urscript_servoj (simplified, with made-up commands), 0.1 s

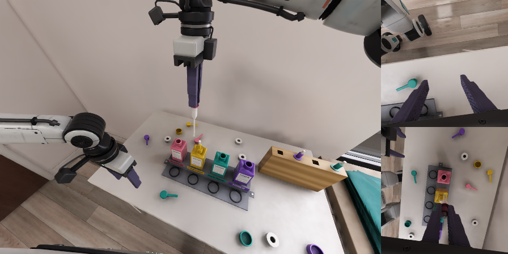R joints 117 1 -95 62 -64 99 -11, 480 28 371, -1 0 -100, 96 -28 -1, 14. L joints 109 63 -123 134 84 -72 53, 321 250 128, 0 0 -100, 28 96 0, 72. Torso joints 395. Base. Camera 151 8 587, 71 7 -71, 10 -100 0
right: servoj([2.0368, 0.0088, -1.6588, 1.0786, -1.1126, 1.7249, -0.1982])
right: rq_move(228)
left: servoj([1.9016, 1.1032, -2.1530, 2.3417, 1.4730, -1.2633, 0.9265])
left: rq_move(112)
set_torso([0.395])
set_base([0.000, 0.000, 0.0000])

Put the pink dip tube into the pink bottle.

right: servoj([2.0035, -0.1519, -1.6637, 0.9077, -1.1338, 1.7088, -0.2122])
right: rq_move(235)
